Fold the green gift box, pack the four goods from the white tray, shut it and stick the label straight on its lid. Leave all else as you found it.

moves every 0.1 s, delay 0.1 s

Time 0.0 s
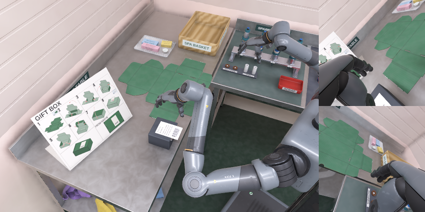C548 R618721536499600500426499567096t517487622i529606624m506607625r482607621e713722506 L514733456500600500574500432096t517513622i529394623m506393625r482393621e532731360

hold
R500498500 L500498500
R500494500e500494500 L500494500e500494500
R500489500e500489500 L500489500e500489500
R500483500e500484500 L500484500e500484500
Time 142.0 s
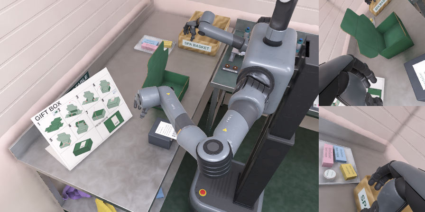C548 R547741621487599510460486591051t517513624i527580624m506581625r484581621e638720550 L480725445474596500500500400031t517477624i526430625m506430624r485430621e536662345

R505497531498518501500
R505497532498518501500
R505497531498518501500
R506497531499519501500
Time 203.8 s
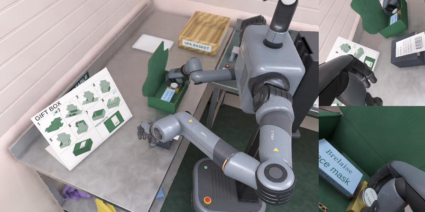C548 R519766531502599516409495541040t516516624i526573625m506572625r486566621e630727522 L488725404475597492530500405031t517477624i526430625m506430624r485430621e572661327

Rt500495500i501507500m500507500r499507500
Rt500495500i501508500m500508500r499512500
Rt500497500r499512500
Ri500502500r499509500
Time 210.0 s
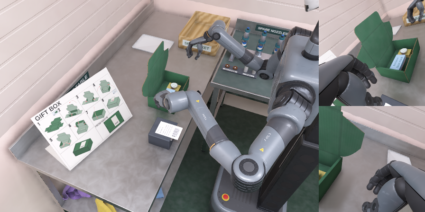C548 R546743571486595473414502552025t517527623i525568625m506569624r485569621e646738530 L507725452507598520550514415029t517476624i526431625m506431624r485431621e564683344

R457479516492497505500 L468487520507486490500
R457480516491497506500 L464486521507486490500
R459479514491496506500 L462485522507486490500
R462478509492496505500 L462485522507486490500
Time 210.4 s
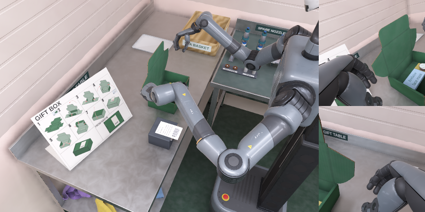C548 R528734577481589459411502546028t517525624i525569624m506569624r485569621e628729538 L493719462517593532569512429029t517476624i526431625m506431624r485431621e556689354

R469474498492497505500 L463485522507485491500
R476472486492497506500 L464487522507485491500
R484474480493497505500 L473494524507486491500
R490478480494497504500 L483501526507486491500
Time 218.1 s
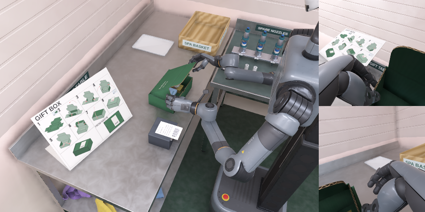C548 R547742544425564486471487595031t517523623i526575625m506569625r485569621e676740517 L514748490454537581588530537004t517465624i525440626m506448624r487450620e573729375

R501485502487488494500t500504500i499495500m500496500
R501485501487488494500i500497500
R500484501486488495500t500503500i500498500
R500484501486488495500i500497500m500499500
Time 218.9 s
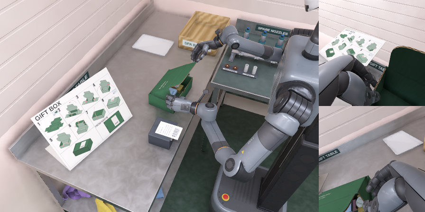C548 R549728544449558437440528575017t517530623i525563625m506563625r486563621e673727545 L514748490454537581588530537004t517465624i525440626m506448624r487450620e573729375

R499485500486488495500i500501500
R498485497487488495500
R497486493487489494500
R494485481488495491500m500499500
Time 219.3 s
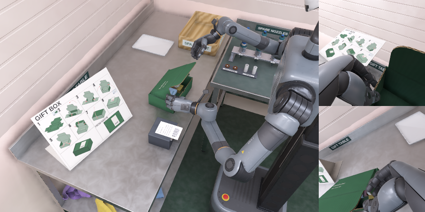C548 R549722543466547419431546556016t517530623i525563625m506564625r486563621e667722552 L514748490454537581588530537004t517465624i525440626m506448624r487450620e573729375

R491484469490501487500
R488484460492505485500
R487484455493506484500
R486485454493507484500
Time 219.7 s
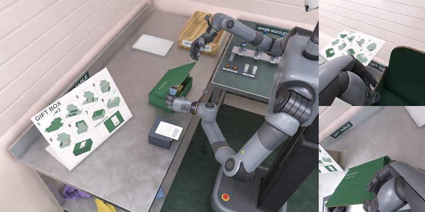C548 R546715530474538411440566546016t517530623i525563625m506563625r486563621e656720556 L514748490454537581588530537004t517465624i525440626m506448624r487450620e573729375

R486485453492507485500
R484486453492506485500
R482489453493505486500
R479495453495503489500
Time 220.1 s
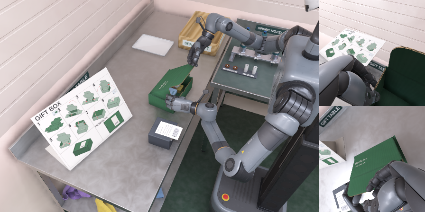C548 R540708510474534410461582542016t517530623i525563625m506563625r486563621e640717557 L514748490454537581588530537004t517465624i525440626m506448624r487450620e573729375

R476501454497501493500
R475504456498501495500
R477506462498501496500
R487512477500500500500
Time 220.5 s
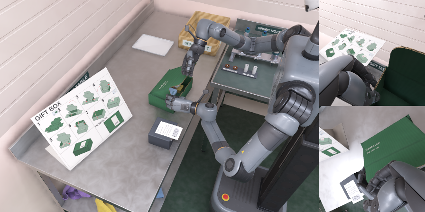C548 R530708490476532408474589538016t517530623i525563625m506563625r486563621e623715551 L514748490454537581588530537004t517465624i525440626m506448624r487450620e573729375

R499517493502500506500
R509518499505500512500
R513517498507501516500
R510516499506505516500m500501500
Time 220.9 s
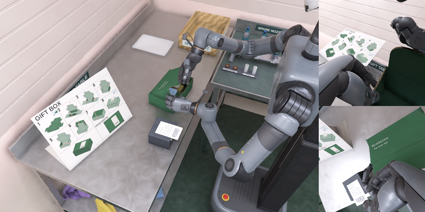C548 R528714484474533409467585541016t517530623i525563625m506562624r486563621e624718549 L514749490454537581588530537004t517464624i525441626m506448624r487450620e574729375

R505516502505509514500
R502517505504512513500m500503501
R501518507503512513500m500504501r500501500
R501522507505508514500m500505502r500503500
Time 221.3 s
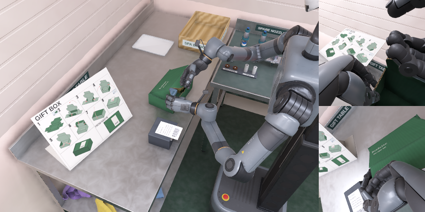C548 R530720484456533416455573552014t517531623i525563625m506560623r486561621e636725548 L514749490454537581588530537004t517465624i525441626m506448624r487450620e573729375

R502525505507504514500m500506501r500504500
R500527504507500512500m500506501r500505500
R499526503506497510500m500506501
R499516504504497506500
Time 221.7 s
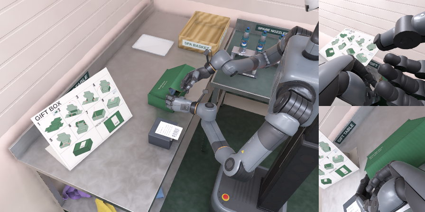C548 R531729485444529422446559561015t517531623i525563625m506561624r486563621e648731543 L513749490454537581588530537004t517465624i525440626m506448624r487450620e573729375

R499507504m500506501r500502501
hold
Rm500504501
Rr500499500
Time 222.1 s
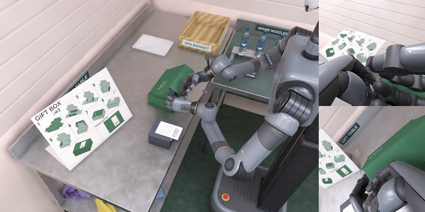C548 R531732485445529422442554561017t517531623i525563625m506564625r486565621e651731543 L513749490454537581588529537004t517466624i525440626m506449624r487450620e573729375

Lt499487496i499512496
Rm500502500r500498500 Lt499494498i499506498m500500499
Rm500501500 Lt499500500i500499500m500499500
Lt500501500r500499500
Lt500501500i500498500m500498501r500498500
Rm500501500 Lt500502500i500498500m500497501r500497500
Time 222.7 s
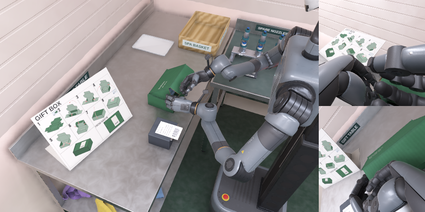C548 R531732486445529422442553561017t517531623i525563625m506564625r486564621e651731543 L514749490454537581588530537008t517467625i525439626m506448624r487449620e573729375

Lt500502499i500497499m500496500r500496500
Lt500507499i501494499m500489500r499488501
Rm500501500 Lt500511498i501492499m500486500r499489500
Lt500507500i501494500r499490500
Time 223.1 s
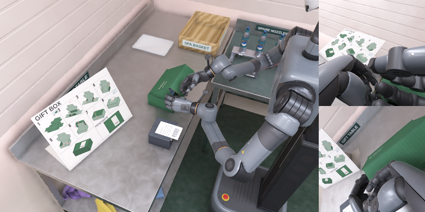C548 R531732486445529422442553561016t517531623i525563625m506564625r486564621e651731543 L514749490454537581588530536018t517472624i525435625m506441624r486441620e573729375

Rm500501500 Lt500502500i500498500r499492500
hold
Rm500501501 Lr500496501
L503499496m500499500
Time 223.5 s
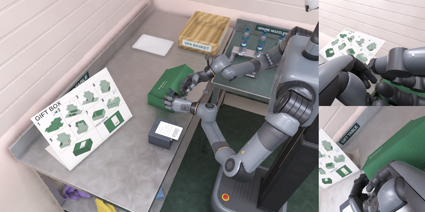C548 R531732486445529422442553561016t517531623i525563625m506563624r486564621e651731543 L514749490454537581588530536028t517476624i526431625m506432624r485432620e573729374

L511497488e516504487
Rm500501500 L509494477t499505500i500495500m500494500r500495500e520501478
Rr500500499 L499491468499501499500t499511500i501489500m500489500r499490500e519496472
L490491471497503496500t500515500i501485500m500484500r499485500e516494474
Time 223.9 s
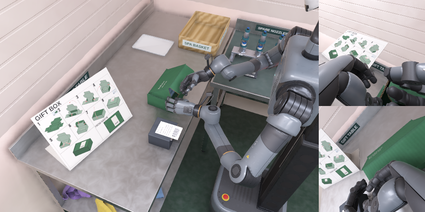C548 R531732486445529422442553561016t517531623i525563625m506563625r486563621e651731543 L516747483454538581588530536033t517478624i526429625m506428624r485428621e578729369

L486493484495506491500t500518500i502483500m500483500r498483500e508494483
Rr500501500 L486494495493508488500t500517500i502484500m500484500r499484500e494489489
L487494499492508487500r499489500
L487494500492509487500
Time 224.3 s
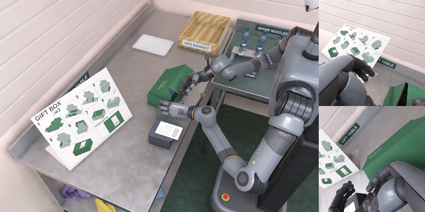C548 R531733486445530422442553562016t517531623i525563625m506564625r486562620e651731543 L511744476468550581595520525073t517498624i528408625m506408624r483408621e581726361

Rr500502501 L487495500492509487500
Rm500500499 L487495500491508486500
L487495500491508486500
L487495499491509486500
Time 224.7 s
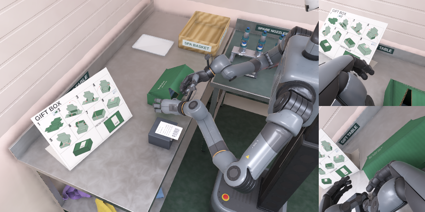C548 R531733486444530422442553562016t517530623i525563625m506563624r486564621e651731543 L507742476490564576599502511080t516502624i528405625m506405624r483405621e568714358

L487496499492509486500e470458501
Rm500501501e500498503 L486495500492508486500e472458505
L486496500491508486500
L486496503492508486500
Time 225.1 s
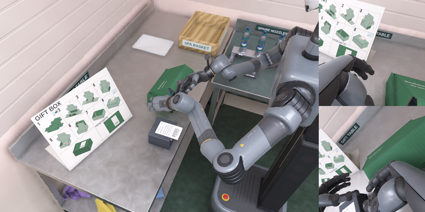C548 R531733486445530422442553562016t517530623i525563625m506563624r486564621e651731543 L502741476514572568599483498080t516502624i528405625m506405624r483405621e556696358

L484498507495508486500
L480499513500506487500
L477502519506502487500
L475505523511499487500
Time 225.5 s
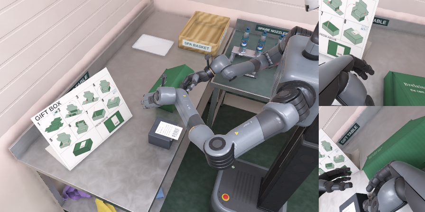C548 R531733486444530422442553562016t517530623i525563625m506563625r486564621e651731544 L495740480535570563592464489080t516502624i528405625m506405624r483405621e547687366

L473507526512498487500
L471507527512498487500
L471506529512498487500
L473507529512498487500
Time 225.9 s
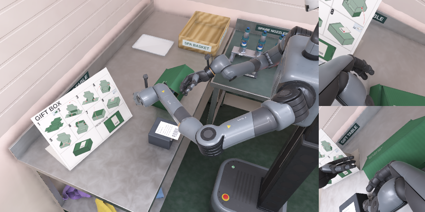C548 R531733486444530422442553562016t517530623i525563625m506563625r486564621e651731544 L483742492546549574584448482080t516502624i528405625m506405624r483405621e542692381

L476508529512498488500
Rr500500499 L489510532509499491500
Rm500501500 L506512538504502495500
L517512536500504499500
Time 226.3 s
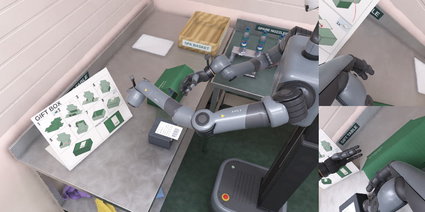C548 R530733486444530422442553562016t517530623i525563625m506563625r486563621e651731544 L477745506552529580574438474080t516502624i528405625m506405624r483405621e542697404

L522511526499506501500
Rr500501501 L523511512500508501500e503503504
L522509500500507500500
L515506495500505500500
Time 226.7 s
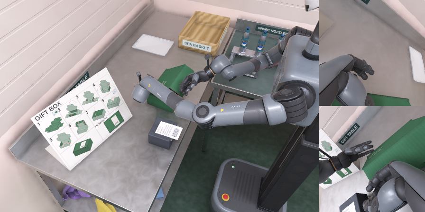C548 R531733486445529422442554561016t517530623i525563625m506563624r486563621e651731544 L487749515560529574572439466080t516502624i528405625m506405624r483405621e543699414

L507503497
hold
hold
hold
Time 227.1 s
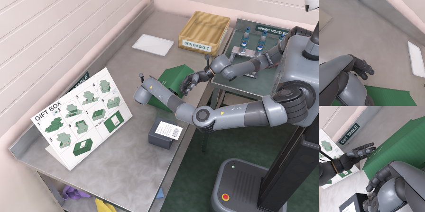C548 R531733486445530422442553562016t517530623i525563625m506563624r486564621e651731544 L490750514562529572570439464080t516502624i528405625m506405624r483405621e543700410

R496501502500504500500
R494503504500507501500 L499501500500500501500
R493510505502504503500
R492518506504500505500m500502501 L499502500500500501500
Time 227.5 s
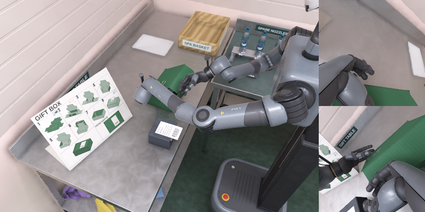C548 R529733487440529426445553565016t517530623i525563625m506562624r486563621e651732541 L490750514562530572571440464080t516502624i528405625m506405624r483404621e543700410

R490520507504498505500 L500502500501500502500
R487519507503498504500 L502502499502500503500r500502500
R484517508 L502502499502500504500
R484515508501499501500m500503500e491498503 L502503499502500504500
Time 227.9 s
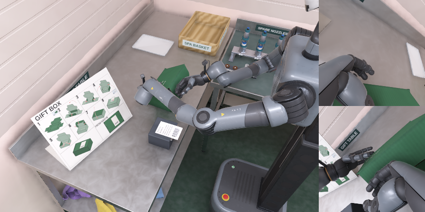C548 R524741490439530427441545567016t517530623i525563625m506562625r486564621e651734539 L490751514561531573573443463080t516502624i528405625m506405624r483404621e544701409

R490510506 L503503499502500504500
R497506503 L503504499502500504500r500502500
R501504500 L503504498502500504500
R502504499m500503501 L503505499502500504500
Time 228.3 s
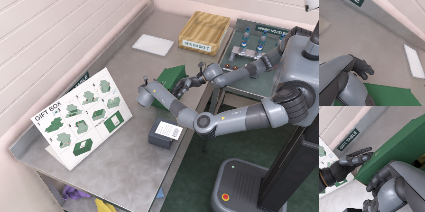C548 R521745491439530426441545567016t517530623i525563625m506563624r486564621e649733540 L491752514559532574577450461080t518502624i528405625m506405624r483405621e544703405

R503504498 L503505499502500504500
R504503498 L503506499502500504500t496499500
R506503497m500502500 L504506499501500504500
R508502496 L504506499501500505500t494499499
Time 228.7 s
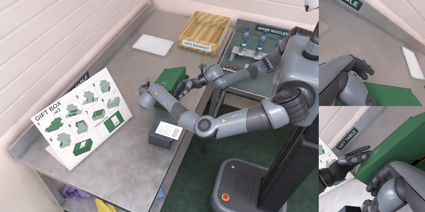C548 R523747491439530426441545567017t517530623i525563625m506564625r486564621e651734538 L492753513557533575580455459080t520502624i528405625m506405624r483405621e545705403

R511499495 L504506500502501504500
R515496494m500501500 L503506500502500503500t493498499
R517496494m500498500 L502505499501500502500
R516496494e514499500 Lt493497500
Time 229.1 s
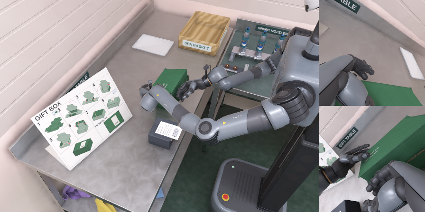C548 R528746488439530426441545567017t517530623i525563625m506565625r486564621e655735537 L493754513555534576582460458081t518503623i528405625m506405624r483405621e546707401

R510498496e509499501
Re503499501 L501503500
R500500499
hold
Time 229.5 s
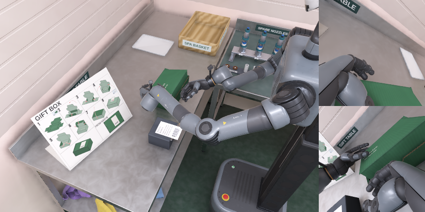C548 R532746487439530426441545567016t517531623i525563625m506563625r486564621e659735537 L493754513555534576582461458080t517502623i528405625m506405624r483405621e547707401

hold
Lt494497501
R499498501501498501500t500494500i501506500m500505500r500505500 L497497497t498492501i500505500m500506501r500501500
R498493502504494502500t500493500i501507500m500507500r499507500 L492486493t500487500i499510500m500512500
R498488502507490504500 L485476484500500501500t501490500i499511500m500512500
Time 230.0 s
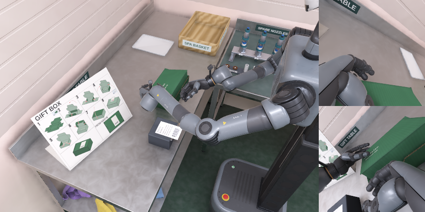C548 R532745487441530425439543566021t517528624i525566625m506566625r486566621e659734538 L492753512555534576582460458074t515498624i528408625m506408625r483405621e546707401

R497484502509488505500 L481474472t502492500i499511500m500512500
R497482503510486505500 L486479464499500503500t501491500i499511500m500512500e497488469
R496481503511486505500 L498487466496498508500t500491500i499511500m500512500
R496481503511486505500 L510492470494497513500t500491500i499512500m500507500
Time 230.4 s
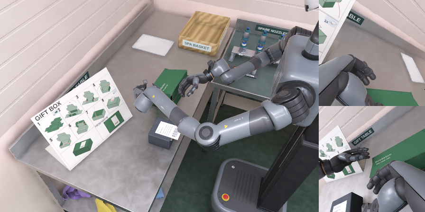C548 R531738488453537420424530558030t517524623i526570625m506570625r485570621e654727549 L485744500553538576584463460046t517486624i526422625m506424625r483406621e544703392

R497481502510485505500 L518495474494497515500t500491500i499506500m500505500
R497481503510485505500 L522497475493496516500t500502500i500502500m500501500r500501500
R497482503511486505500e483461525 L523498476493496516500t500497499i500504499m500504499
R497484503511486505500 L524498477494497516500t500499500i500502500m500502500r500503500
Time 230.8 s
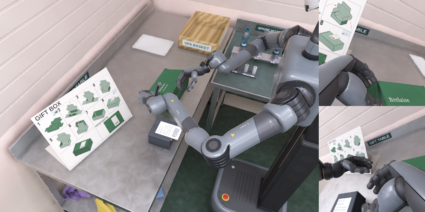C548 R530731488468547418411515544030t517524623i526570625m506570625r485571621e647713561 L492742488537556574593480468033t517480624i526430625m506430625r483406621e547697372

R498486502510486505500 L523498477494497516500t500496500r501508500
R499488502510486505500 L522498476494497516500t500497500r501513500
R500490503511486505500 L522498476493497516500i500501500m500501500r501514500
R500492503511486505500 L522499476493496517500t500494499i500504499m500502500r501515500
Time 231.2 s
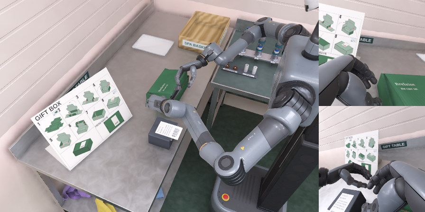C548 R530725489480558421403502525030t517524623i526570625m506570625r485571621e640697569 L501742477519570569596500474028t517477624i525432625m506432625r484416621e558701359

R500494503510486505500 L521499476493496517500t500499500i500501500m500501500r500501500
R501495503510486505500 L521500476493496516500t500499500i500499500m500499500r501508500
R501495503511486505500 L520499476494496516500r501507500
R501494502511486505500 L520499476494496516500
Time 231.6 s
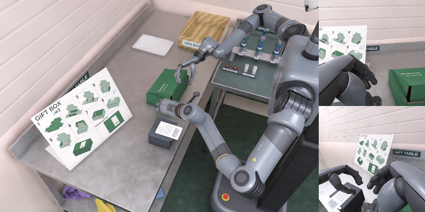C548 R531723491492569428400492504030t517524623i526570625m506570625r485571621e635681572 L510741467496578562595522479025t517474623i525433625m506433625r485426621e571707350

R501494502511485505500 L521500476493496517500
R501494502511485505500e485461495 L521500476493496517500
R501494502511486505500e490472496 L521501475493496516500
R502494502511486504500e493488497 L521501475493496516500
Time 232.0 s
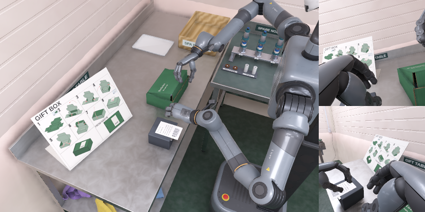C548 R531722492500579439403485481030t517524623i526570625m506570625r485571621e629664571 L519740456472580553588543481026t517474624i525432625m506432625r486432621e587712343

R502496502511485504500e494497498 L521501476493496517500
R501498503511485505500e494501498 L521501477493496517500e540500491
R499500507511486505500 L521501476493496516500e538496491
R497504512511486505500 L520502475493496516500e536492491
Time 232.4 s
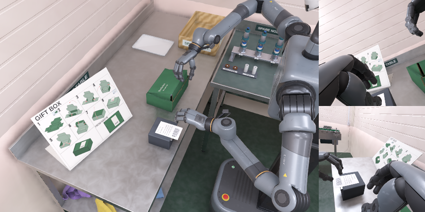C548 R532720494505588454411483458030t517524623i526570625m506570625r485571621e626661570 L527740445449575543576562481026t517474624i525432625m506432625r486432621e604713338

R496507516510485505500 L520502475493496516500e531488491
R494510519510485505500 L518502478494496515500e523486492
R493513522510485505500 L515502481495497513500
R492514524511486505500 L510502487496498509500
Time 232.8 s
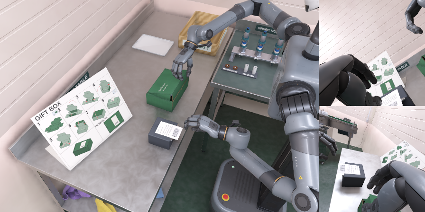C548 R530724502507595469423485437030t517524623i526570625m506570625r485571621e624665570 L535740434431565533561576478026t517474624i525432625m506432625r486432621e618708334

R492515525511486505500 L504501494
R492514525511486505500
R493515525511486505500
R493517523510486505500
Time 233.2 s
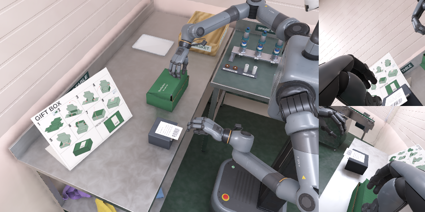C548 R526731513504599486440491421030t517524623i526570625m506570625r485571621e620669568 L537740432427562530557579477026t517474624i525432625m506432625r486432621e620705333

R494519521509487505500
R495527515507491504500e493507496
R498537508504496502500
R499538503
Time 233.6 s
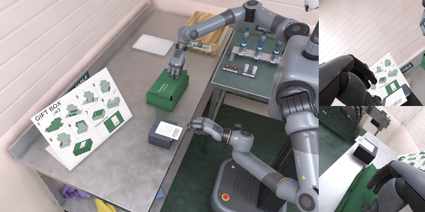C548 R523741521499600498454498411030t517524623i526570625m506570625r485571621e616672566 L537740432427562530557579477026t517474624i525432625m506432625r486432621e620705333

R500530501
R501522500
R500518500
R500513500
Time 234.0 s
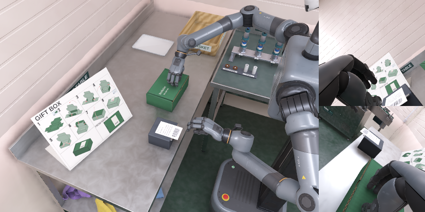C548 R523753522499600498454498411029t517524623i526570625m506570625r485571621e615678565 L537740432427562530557579477026t517474624i525432625m506432625r486432621e620705333

R500506500
R500499500t499500500
R499485501
R495470508e501484503
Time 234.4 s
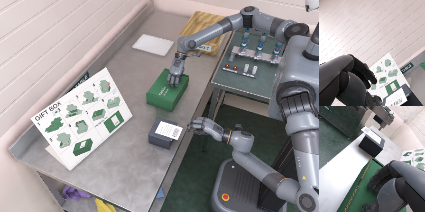C548 R524753522499600499454499411030t517524623i526570625m506570625r485571621e614679564 L537740432427562530557579477026t517474624i525432625m506432625r486432621e620705333

R493463519 L501500499500500501500
R492466530
R490472539
R488478542
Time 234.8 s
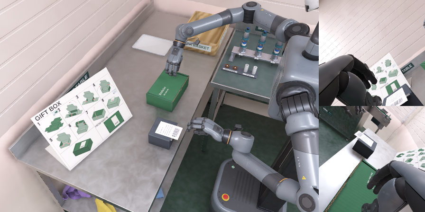C548 R520739531499600499454498411030t517524623i526570625m506570625r485571621e615674565 L537740431427561530557579477026t517474624i525432625m506432625r486432621e619705333

R490483537 L499500501
R493488524
R497493511
hold
